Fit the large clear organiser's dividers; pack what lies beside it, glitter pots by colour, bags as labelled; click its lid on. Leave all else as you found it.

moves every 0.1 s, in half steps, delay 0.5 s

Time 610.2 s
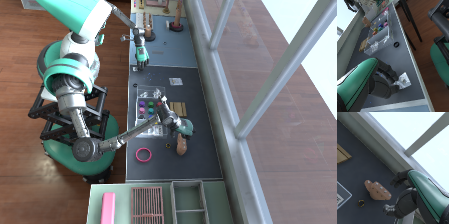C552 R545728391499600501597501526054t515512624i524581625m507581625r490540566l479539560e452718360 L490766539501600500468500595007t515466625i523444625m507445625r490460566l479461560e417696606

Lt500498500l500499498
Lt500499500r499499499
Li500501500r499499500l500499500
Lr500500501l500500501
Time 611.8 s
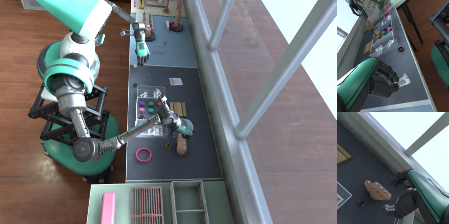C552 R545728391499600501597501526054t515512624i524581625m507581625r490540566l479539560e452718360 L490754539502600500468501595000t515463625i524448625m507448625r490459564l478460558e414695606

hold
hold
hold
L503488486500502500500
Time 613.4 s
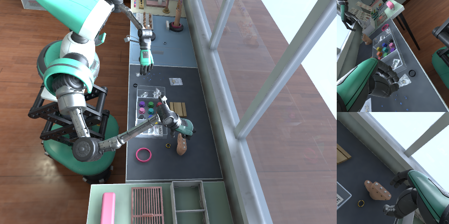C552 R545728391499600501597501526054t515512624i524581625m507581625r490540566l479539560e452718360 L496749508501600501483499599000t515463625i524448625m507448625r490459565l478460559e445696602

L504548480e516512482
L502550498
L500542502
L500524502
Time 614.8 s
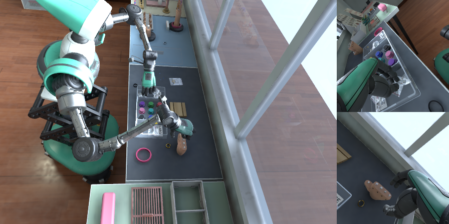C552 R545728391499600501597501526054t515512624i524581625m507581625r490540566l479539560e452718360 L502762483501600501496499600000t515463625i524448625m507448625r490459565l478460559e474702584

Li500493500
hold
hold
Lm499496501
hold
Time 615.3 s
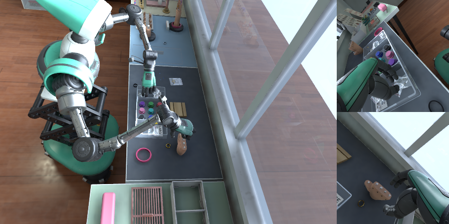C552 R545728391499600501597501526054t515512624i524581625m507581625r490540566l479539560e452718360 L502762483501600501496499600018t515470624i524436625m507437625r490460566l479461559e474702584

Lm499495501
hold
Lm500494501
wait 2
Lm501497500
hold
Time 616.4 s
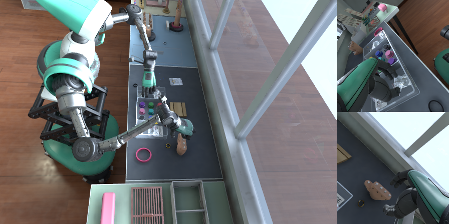C552 R545728391499600501597501526054t515512624i524581625m507581625r490540567l479539560e452718360 L502762483501600501496499600025t515473625i524434626m506432626r490460566l479461560e474702584

Lm500502500
Lm500502500
hold
hold
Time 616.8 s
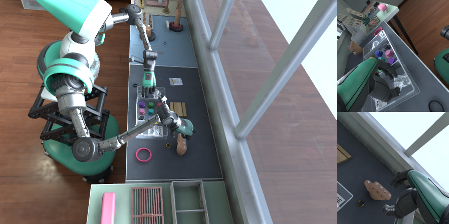C552 R545728391499600501597501526054t515512624i524581625m507581625r490540567l479539560e452718360 L502762483501600501496499600026t515473625i524434626m507431626r490460566l479461560e474702584

hold
hold
hold
L500480502
L505460506500502500500
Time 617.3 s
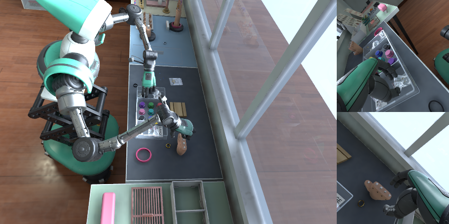C552 R545728391499600501597501526054t515512624i524581625m507581625r490540567l479539560e452718360 L502762483501600501496499600024t515473625i524434626m507433625r490460566l479461560e474702584

L530454521500508500500
L556458539500512500500
L575468553500516500500
L586476560500518500500e504496498
L590484562500518500500e511498489
L590488562500516500500e516500482
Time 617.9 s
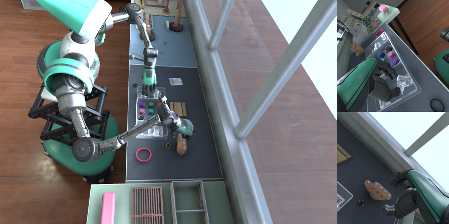C552 R545728391499600501597501526054t515512624i524581625m507581625r490540566l479539560e452718360 L503757484501600501497499600024t515473625i524434626m507433625r490460566l479461560e474701584

L588494562500516500500e524502474
L588496562500518500500
L588502562500518498500
L584508558502516498500
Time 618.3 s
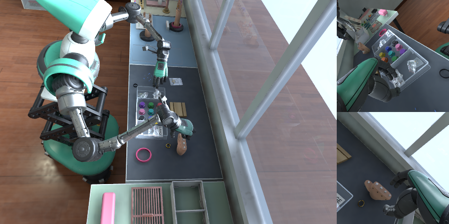C552 R545728391499600501597501526054t515512624i524581625m507581625r490540566l479539560e452718360 L522750497501600500510499599024t515473625i524434626m507433625r490460566l479461560e474699584

L560516543502510500500
L534522525502506500500
L515516513
hold
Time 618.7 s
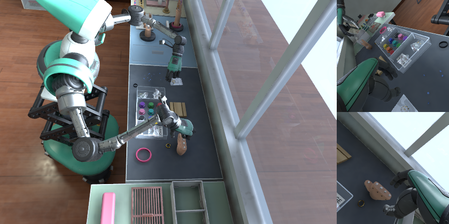C552 R545728391499600501597501526054t515512624i524581625m507581625r490540566l479539560e451718360 L539749508501600500522500598024t515473625i524434626m507433625r490460566l479461560e478700579

hold
L500500500
Lt500502500i500497500m500498500
Lt500507500i500492500m500492500
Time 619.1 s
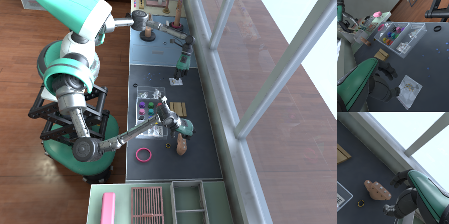C552 R545728391499600501597501526054t515512624i524581625m507581625r490540566l479539560e452718360 L550753516500600500529500596024t515473625i524434626m507433625r490460566l479461560e484702570

Lt500513500i500487500m500487500
Lt500516500i500483500m500483500
Lt500513500
L500498500
hold
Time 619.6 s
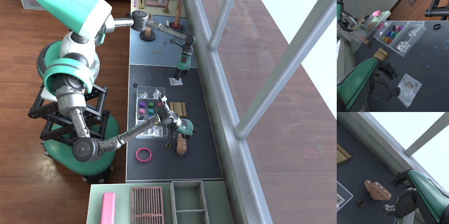C552 R545728391499600501597501526054t515512624i524581625m507581625r490540566l479539560e452718360 L550753517501600500528499596026t515474625i524433626m507433625r490460566l479461560e484702570

hold
hold
hold
hold
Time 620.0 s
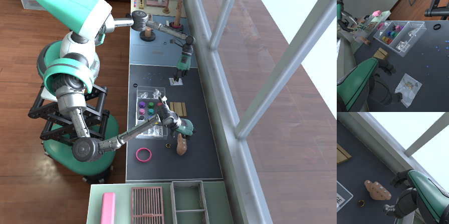C552 R545728391499600501597501526054t515512624i524581625m507581625r490540567l479539560e452718360 L550753517501600500528499596057t515489625i524417626m507416625r490460566l479461560e484702570

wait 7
L500502500500502500500
L499516508500506500500
L498532516500508500500
L498540516500508500500
L497542510e500510498
L498538504
L500530502
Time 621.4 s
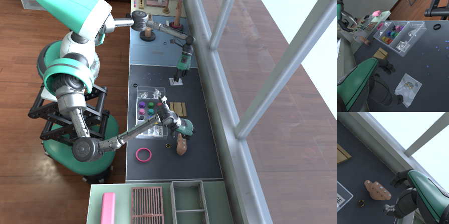C552 R545728391499600501597501526054t515512624i524581625m507581625r490540566l479539560e452718360 L551753517501600500529499596063t515492625i524414626m507414625r490460566l479461560e485702570

L500518500
hold
hold
hold
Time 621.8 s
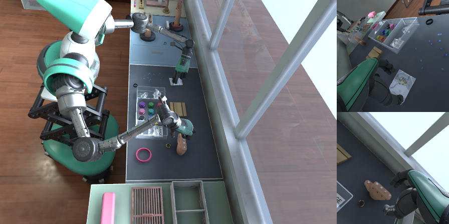C552 R545728391499600501597501526054t515512624i524581625m507581625r490540566l479539560e452718360 L550761519501600500534500594063t515492625i524414626m507414625r490460566l479461560e485705569

L498500500
hold
Lt500499500i500501500m500502500
L500498500t500493500i500507500m500508500
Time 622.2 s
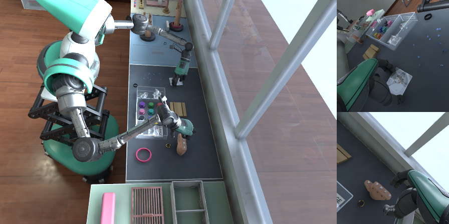C552 R545728391499600501597501526054t515512624i524581625m507581625r490540567l479539560e452718360 L550765520501600500534499594063t515492625i524414626m507414625r490460566l479461560e485707568

L502498500t500489500i500511500m500512500
Lt500489500i500511500m500512500
Lt500490500i500512500m500512500
Lt500490500i500513500m500512500
Lt500489500i500513500m500513500
Lt500488500i500512500m500508500
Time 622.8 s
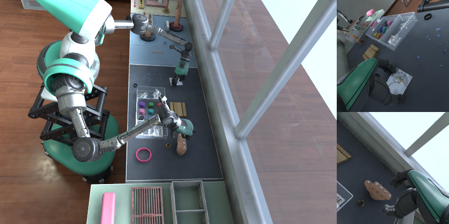C552 R545728391499600501597501526054t515512624i524581625m507581625r490540566l479539560e452718360 L550765520501600500534499594056t515489625i524418626m507419625r490460566l479461560e485707568

Lt500488499i500507499m500506499
Lt501496499i499504499
Lt501494498i499505499m499506499r500500497l500500498
Li499504499
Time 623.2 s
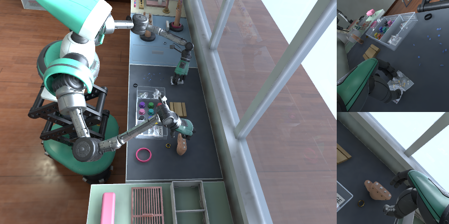C552 R545728391499600501597501526054t515512624i524581625m507581625r490540567l479539560e452718360 L550765520501600500534499594028t515477625i524433626m507434626r490460566l479461560e485707568

Lr500500497l501500497
Lt500497499i500502499m500502499r500500497l501500497
Lr500500497
Li500501500
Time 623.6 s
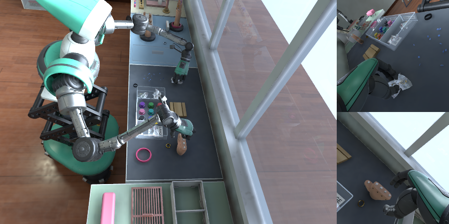C552 R545728391499600501597501526054t515512624i524581625m507581625r490540567l479539560e452718360 L550765520501600500534499594009t515467624i524442625m507442625r490460566l479461559e485707568

Lr500499498l500499499
Ll500499499
Lt500499500m500501500
Lr499499499l500499499
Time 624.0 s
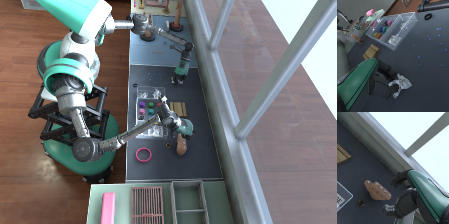C552 R545728391499600501597501526054t515512624i524581625m507581625r490540566l479539560e452718360 L550765520501600500534499594003t515464623i523446624m506446624r490460562l479461556e485707568

Li500501500
Lt500498500
hold
Lm500501500
Lt500499500
hold
L500496500t500500501r500500501l500500501
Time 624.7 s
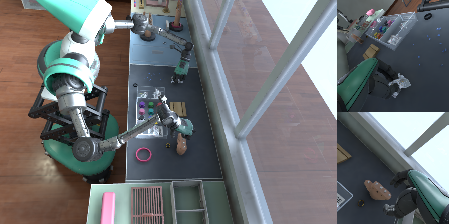C552 R545728391499600501597501526054t515512624i524581625m507581625r490540567l479539560e452718360 L550765520501600500534499594002t515463623i523446625m506446624r490459559l479459554e485707568

L500486500r500500502l500501502
L500472498r500500503
L500458498m500501500l501501502
L500450500r500500502l501500502
L498450502
L498462500r500501502
L500480500l500500501
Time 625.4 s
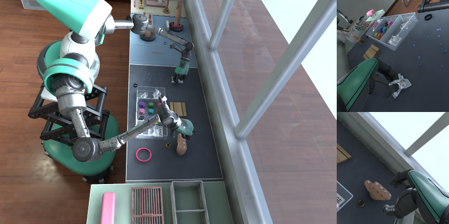C552 R545728391499600501597501526054t515512624i524581625m507581625r490540567l479539560e452718360 L550764520501600500534499594002t515464624i523447625m506447625r490459560l478460555e485706568

hold
Li500501501
hold
Lr500500501
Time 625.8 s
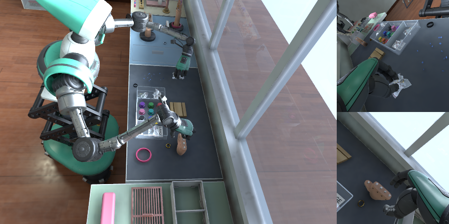C552 R545728391499600501597501526054t515512624i524581625m507581625r490540567l479539560e452718360 L550754519501600500533499594002t515464625i523447625m506447625r490459563l479460557e485703570

Li500502500l500501501
Lm500501500
L497494488500496500500
L492484475500490500500e495488511
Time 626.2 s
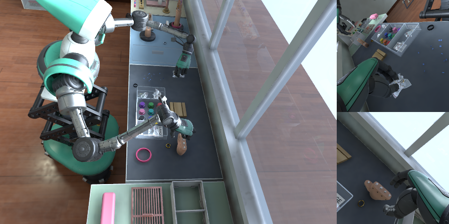C552 R545728391499600501597501526054t515512624i524581625m507581625r490540567l479539560e452718360 L550752519501600500534499594002t515464625i523447625m506447625r490460564l478460558e485702570

L485482451500480498500m500501500e490486517
L479486430500470498500t500498499e488492519
L474490418500464500500e491494515
L472492412498462500500m500501500e495492511
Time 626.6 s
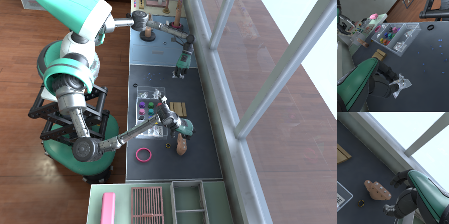C552 R545728391499600501597501526054t515512624i524581625m507581625r490540566l479539560e452718360 L550752519501600500533499594001t515464625i524448626m506448625r490460565l478461559e485702570

L474494412498462500500
L474494412500464500500
L472496412500464500500
L471496410498462498500
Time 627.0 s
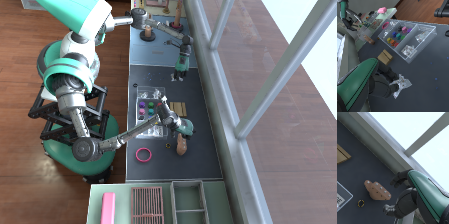C552 R545728391499600501597501526054t515512624i524581625m507581625r490540567l479539560e451718360 L547749507502600501517499599001t515464624i524448626m506448625r490460565l478461559e483700572

L471498410498462498500e515472472
L474500412498462500500e521466462
L472500412500464500500
L472502412500464500500
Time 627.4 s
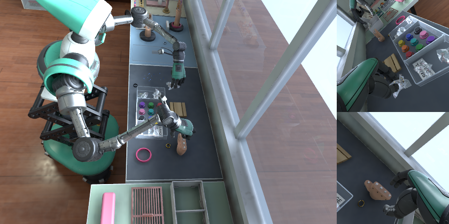C552 R545728391499600501597501526054t515512624i524581625m507581625r490540567l479539560e452718360 L541748489501600501489499599000t515464624i524448626m506449625r490460565l478461559e483698572

L473500410498462500500
L471502410498462500500
L470502412500462500500e520482416
L472502412500462500500e516484410
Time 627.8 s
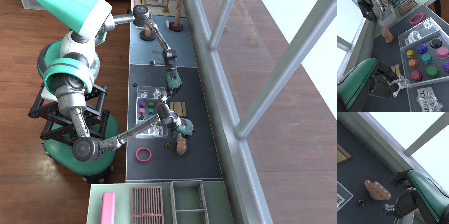C552 R545728391499600501597501526054t515512624i524581625m507581625r490540567l479539560e452718360 L535749467502600501460500592000t515464624i524448626m506449625r490460565l478461559e488691564

L474504412498462500500e511492405
L472506412498462500500e505498399
L472510414500462500500e498508398
L472512418500464498500e495532402
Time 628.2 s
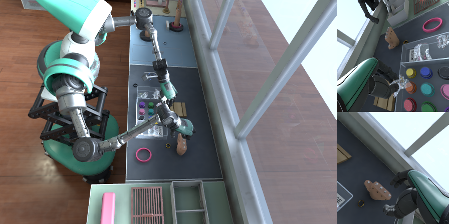C552 R545728391499600501597501526054t515512624i524581625m507581625r490540567l479539560e452718360 L529749448502600502437500577000t515464624i524448626m506449625r490460565l478461559e493687548

L481528444500474500500e494552434
L491544473500488500500e495558470
L497548492498496500500e497556490
L498546500e498554500
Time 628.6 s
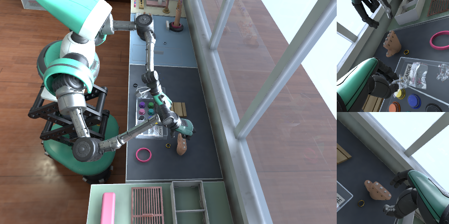C552 R545728391499600501597501526054t515512624i524581625m507581625r490540567l479539560e452718360 L524750432502600501420500560000t515463624i524448626m506449625r490460565l478461559e494686532

L500528502e498536502
L500510502500500498500e500514502
hold
hold
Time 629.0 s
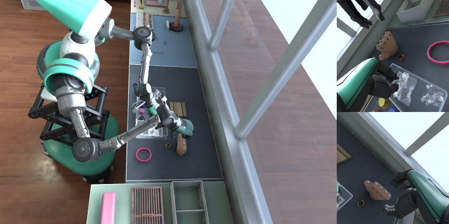C552 R545728391499600501597501526054t515512624i524581625m507581625r490540567l479539560e451718360 L521757422502600502412501547000t515463624i524448626m506449625r490460565l478461559e493695517

hold
L500500500
hold
Lt501499500
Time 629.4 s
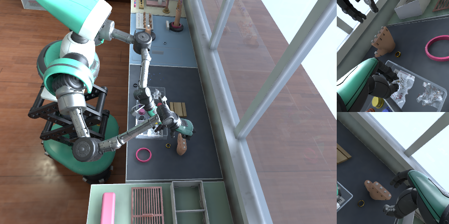C552 R545728391499600501597501526054t515512624i524581625m507581625r490540567l479539560e451718360 L521762422502600501411501546000t515463624i524448626m506449625r490460565l478461559e493703517

L500498500t500506501i501493501m501492501e500508500
Lt500517501i501480501m501479501r500500501e498512500
Lt500523500i501476500m500476500l501500501
Li500478499
Lt500511499i499487498m499487499
hold
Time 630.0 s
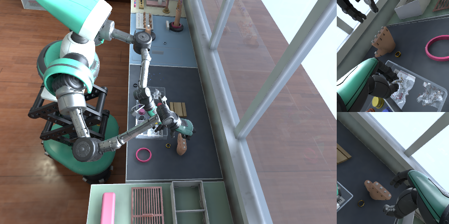C552 R545728391499600501597501526054t515512624i524581625m507581625r490540567l479539560e452718360 L521762422502600501411501546000t515464624i524448626m506449625r490460565l478461559e493703517

hold
Li500499500
hold
hold
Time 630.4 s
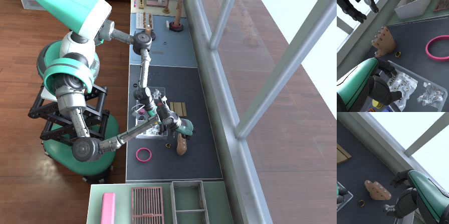C552 R545728391499600501597501526054t515512624i524581625m507581625r490540567l479539560e451718360 L521762422502600501411501546046t515485625i525423626m506425625r490460566l479461560e492704518

hold
hold
hold
hold
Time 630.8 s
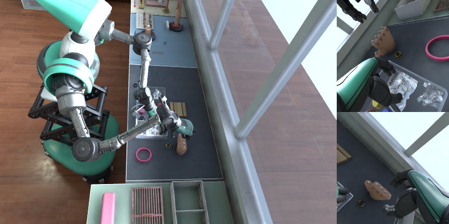C552 R545728391499600501597501526054t515512624i524581625m507581625r490540567l479539560e451718360 L521762422502600501411501546054t515488624i524419625m506419625r490460566l479461560e492704518

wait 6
L498476500e500506502
L498456500e500508504
L500450502
L500454500
L500470500
hold
hold
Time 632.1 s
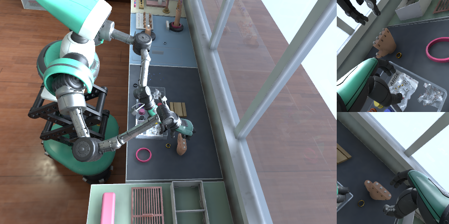C552 R545728391499600501597501526054t515512624i524581625m507581625r490540567l479539560e451718360 L521758422502600501411501546054t515488624i524419625m506419625r490460566l479461560e492705518

hold
Li499499500m500501500
Lt500506501i498493501m499510497
Lt500514501i495484501m499529480
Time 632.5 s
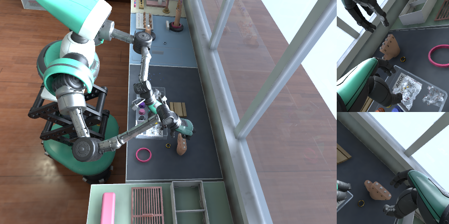C552 R545728391499600501597501526054t515512624i524581625m507581625r490540567l479539560e452718360 L521751422502600501411502546054t515488624i524419625m506419625r490460566l479461560e493703518

Lt501520500i495482500m500535461
Lt501519498i494484498m501525456
Li496491498m501510469
Li497495498
Lm500501495
hold
